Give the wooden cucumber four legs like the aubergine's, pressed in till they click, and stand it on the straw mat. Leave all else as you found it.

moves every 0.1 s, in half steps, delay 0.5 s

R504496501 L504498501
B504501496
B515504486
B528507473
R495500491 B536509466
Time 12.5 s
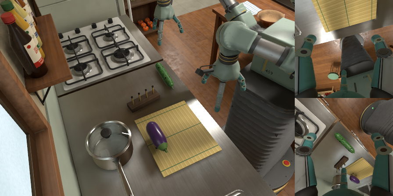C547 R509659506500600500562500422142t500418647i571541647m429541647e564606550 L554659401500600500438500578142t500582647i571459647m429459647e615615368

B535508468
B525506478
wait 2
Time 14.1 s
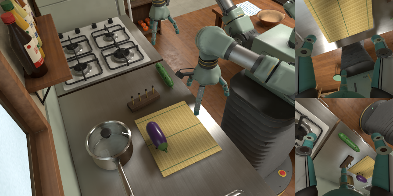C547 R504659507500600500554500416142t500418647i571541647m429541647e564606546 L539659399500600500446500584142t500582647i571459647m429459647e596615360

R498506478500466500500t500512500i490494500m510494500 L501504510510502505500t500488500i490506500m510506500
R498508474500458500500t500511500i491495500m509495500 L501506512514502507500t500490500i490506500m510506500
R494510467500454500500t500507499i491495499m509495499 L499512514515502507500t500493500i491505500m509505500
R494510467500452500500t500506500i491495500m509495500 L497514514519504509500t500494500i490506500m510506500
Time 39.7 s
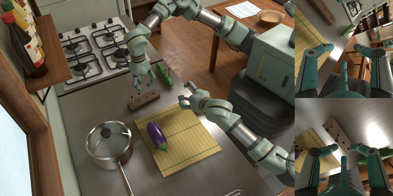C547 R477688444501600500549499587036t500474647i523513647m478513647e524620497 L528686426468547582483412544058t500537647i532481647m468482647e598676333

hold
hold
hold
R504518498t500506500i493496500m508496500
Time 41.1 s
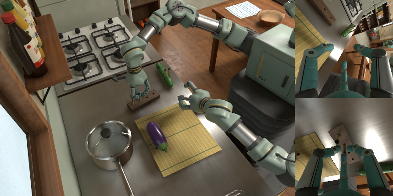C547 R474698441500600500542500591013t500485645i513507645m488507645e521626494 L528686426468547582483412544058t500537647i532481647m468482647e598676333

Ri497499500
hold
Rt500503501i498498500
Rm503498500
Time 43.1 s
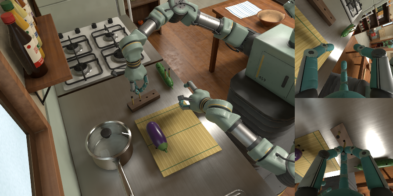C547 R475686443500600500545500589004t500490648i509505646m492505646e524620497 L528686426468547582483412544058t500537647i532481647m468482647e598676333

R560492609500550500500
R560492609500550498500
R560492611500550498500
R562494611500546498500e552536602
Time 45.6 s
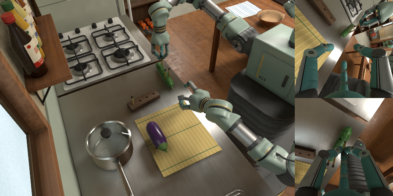C547 R503688498500600500594500534004t500490648i509505646m492505646e547632553 L528686426468547582483412544058t500537647i532481647m468482647e598677333

R502510500
hold
hold
hold
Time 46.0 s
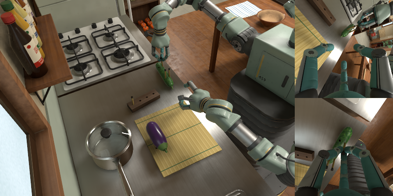C547 R503692498500600500594500534004t500490648i509505646m492505646e546634554 L528686426468547582483412544058t500537647i532481647m468482647e598677333

hold
Rt500500499i497499500
Ri499499500m501499500
Rt500499500i501500500m499500500
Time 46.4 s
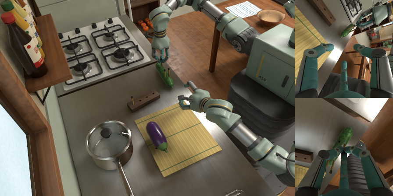C547 R503693498500600500594500534004t500490648i509505646m492505646e546635554 L529686426468547582483412544058t500537647i532481647m468482647e598677333

Rt500499500i502501499m498501500
Rt500498500i503502499m497502499
Rt500496500i504502500m496502500
Rt500490499i509505500m492505500
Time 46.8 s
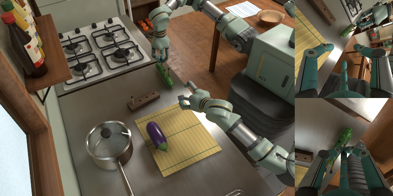C547 R503693498500600500594500534004t500489648i509505646m492504646e546635554 L529686426468547582483412544058t500537647i532481647m468482647e598677333

Rt500486499i513508501m488507501
Rt500489499i509506501
hold
Rt500499499
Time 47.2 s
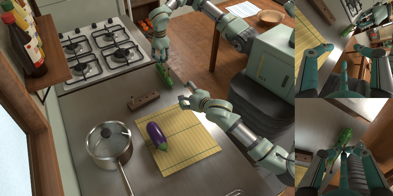C547 R503693498500600500594500534009t500487648i511506645m489506646e546635554 L528686426468547582483412544058t500537647i532481647m468482647e598677333

Ri501500500
hold
R498478496
R491456491
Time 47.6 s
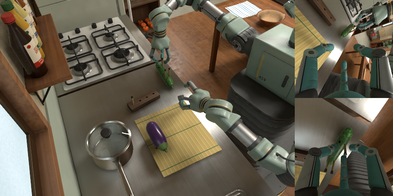C547 R503693498500600500594500534035t500474647i522513646m479512647e546635554 L529686426468547582483412544058t500537647i532481647m468482647e598677333

R476440472
R460440445
R446460416
R440482395e436454389
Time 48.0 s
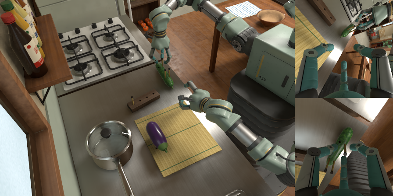C547 R503693498500600500594500534036t500474646i522513647m478513647e546635554 L528686426468547582483412544058t500537647i532481647m468482647e598677333

R437500385e431470382
R437506385e433482379
R439508385e437488375
R439508385e444496371
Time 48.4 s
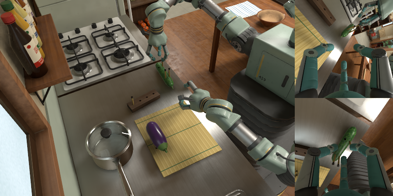C547 R497684491500600500594500534036t500474646i522513647m478513647e543625545 L529686426468547582483412544058t500537647i532481647m468482647e598677333

R441506383e446504368
R439506383
R439506385
R439508385e459536358
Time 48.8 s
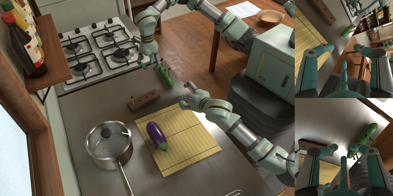C547 R486685472500600501594499534036t500474646i522513647m478513647e532620525 L528686426468547582483412544058t500537647i532481647m468482647e598677333

R445506400e455566382
R458504417e453592412
R472504442e458596441
R484502469e475572466
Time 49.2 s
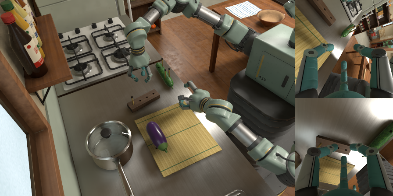C547 R476686453500600501594500534036t500474646i522513647m478513647e525620504 L528686426468547582483412544058t500537647i532481647m468482647e598676333

R495500488
hold
hold
hold
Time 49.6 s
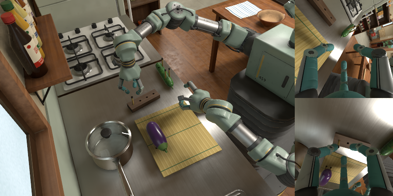C547 R467688438500600501594500534036t500474646i522513647m478513647e518632488 L528686426468547582483412544058t500537647i532481647m468482647e598676333

hold
hold
hold
hold
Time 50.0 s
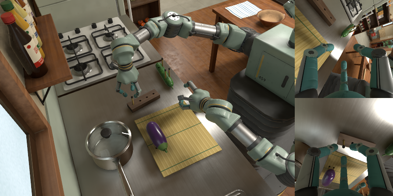C547 R466688437500600500594500534036t500474646i522513647m478513647e516636487 L529686427468547582483412544058t500537647i532481647m468482647e598676333

hold
R502516500t500504500i496498500m505497500e499506492
R500536500t500511500i491495500e497508490
R500550500e498510494
R502550500t500504500i495497500m505497500e497510492
R504532498t500501500i499500500m503499500e498508494
R504516500t500503499i495497498m506497498e499506492
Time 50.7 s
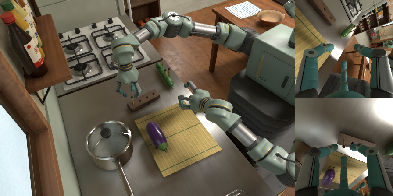C547 R466689437500600500594500534035t500475646i522513647m478512647e516636487 L528686426468547582483412544058t500537647i532481647m468482647e598676333

Rt500502500i499499500m503499500
R504498500t500502499i496497498m504497498
Rt500499501i501501501m499500501
Rm500500501
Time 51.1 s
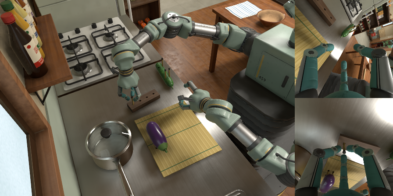C547 R466697437500600500594500534019t500483646i515508647m484509647e516637487 L528686426468547582483412544058t500537647i532481647m468482647e598676333

Rm499501501
Rt500503500i497498500m503499500
Rt500503500i498498500m503499500
Rt500503500i498498500
Rt500504500i497498500m503498500
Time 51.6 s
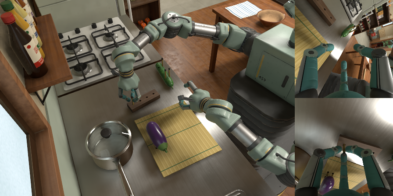C547 R466698437500600500594500534015t500484647i513508647m487508647e516637487 L528686426468547582483412544058t500537647i532481647m468482647e598676333

Rt500503500m503498500
Ri497498499m503498499
Ri496498499m504497499
Rt500501500i495498499m505497498
Rt500502499i495499498
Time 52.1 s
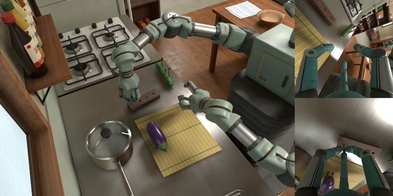C547 R466697437500600500594500534009t500488647i511506647m489507647e516637487 L528686426468547582483412544058t500537647i532481647m468482647e598676333

Rt500503499i494498497m506497497
Ri493499497
Rt500504498
Ri493499497
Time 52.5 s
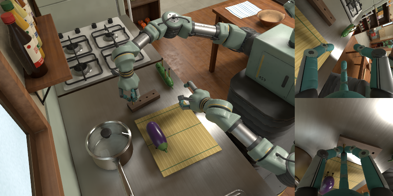C547 R466697437500600500594500534004t500489647i509504647m491505647e516637487 L528686426468547582483412544058t500537647i532481647m468482647e598676333

hold
hold
hold
R504486500
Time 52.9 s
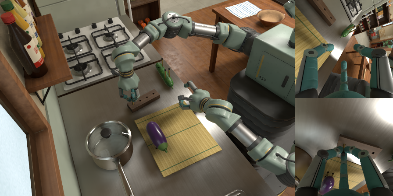C547 R466697437500600500594500534003t500490647i508505647m492505647e516637487 L528686426468547582483412544058t500537647i532481647m468482647e598676333

R504472500e499504490
R504458500e499504488
R506464500
hold
hold
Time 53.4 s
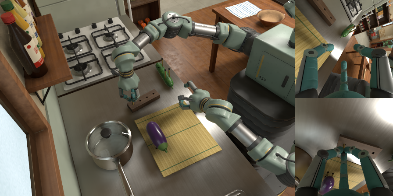C547 R466697437500600500594500534003t500490647i508505647m492505647e516637487 L528686426468547582483412544058t500537647i532481647m468482647e598676333

hold
hold
R504490500 L502500506
R506482502 L497502514
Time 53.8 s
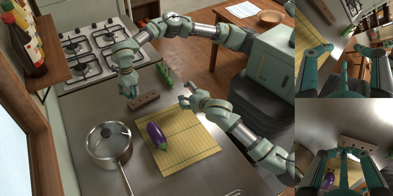C547 R466692437500600500594500534003t500490647i508505647m492505647e516637487 L529686426468547582483412544058t500537647i532481647m468482647e598676333

R517468519 L494504524500502500500
R529460544e506486549 L492506529
R546460576 L489508535
R561468601 L485510543
R569476616 L482512547
R573482622 L482514553
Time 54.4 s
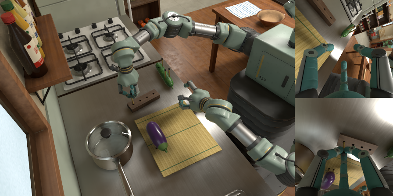C547 R466691437500600500594500534003t500490647i508505647m492505647e516636488 L528687428468547582483412544058t500537647i532481647m468482647e597677334

R573484622 L480516553500502500500
R575486620 L480516553
R575486620 L480514549
R575486620 L482512547
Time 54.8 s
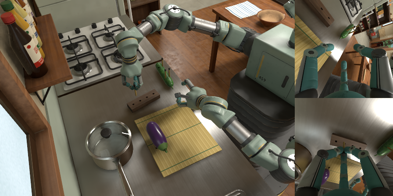C547 R473685449499600500594501534003t500490647i508505647m492505647e519632506 L526688433469547583484412544058t500537647i532481647m468482647e593677338

R573486622 L485510541
R571488618 L489508537
R559504597 L492506529
R545520570 L492504523
